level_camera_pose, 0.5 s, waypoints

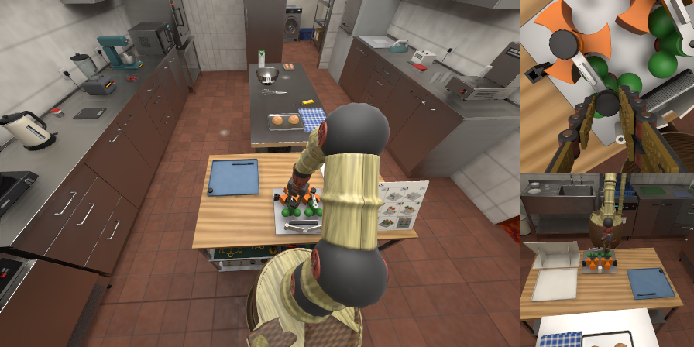R 178 828 466, 0 100 0, 85 0 -52, 30. Base. Camera 1792, 0 78 63, 100 0 0
R545707366500600500585500448030 B500500500

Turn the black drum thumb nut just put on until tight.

R545707366500600500523500403000
